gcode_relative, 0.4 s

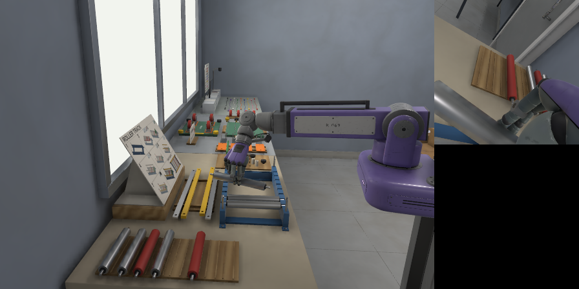R 565 53 153, 2 1 -100, 17 99 1, 24, tips 14 26 122, 23 64 123, 7 65 122, -8 28 65, -17 31 57. Base. Camera 326 1148 633, 27 -92 -29, -96 -29 1

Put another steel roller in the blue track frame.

G91 G1 X-29.0 Y-80.9 Z-24.2 A0.1 B0.2 C17.7 S9.1
